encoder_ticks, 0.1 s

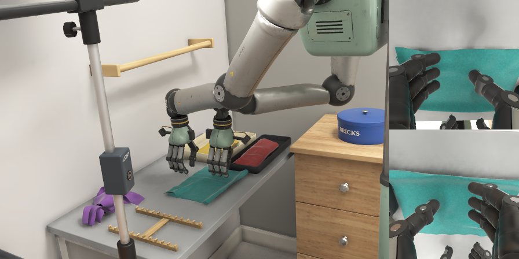R joints 5 -1 -35 90 20 -91 -81, 450 -27 826, 6 1 -100, -12 99 0, 40, tips 0 -30 145, 23 28 147, 0 28 147, -23 28 147. L joints 34 -12 -20 46 -22 -83 129, 584 -4 824, -4 0 -100, -11 -99 0, 40, tips 0 30 145, 23 -28 146, 0 -28 147, -23 -28 146. Torso joints 891. Base. Camera -242 1092 1393, 55 -78 -31, -83 -55 -9
2105,2037,1648,3069,2275,1012,1122,40,0,-30,145,23,28,147,0,28,147,-23,28,147,2437,1914,1822,2566,1797,1102,3512,40,0,30,145,23,-28,146,0,-28,147,-23,-28,146,891,0,0,2048

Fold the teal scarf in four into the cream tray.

2104,2031,1628,3054,2307,1020,1172,40,0,-30,145,23,28,147,0,27,147,-23,28,147,2433,1905,1815,2554,1838,1112,3543,40,0,30,145,23,-28,146,0,-28,147,-23,-28,146,891,0,0,2048
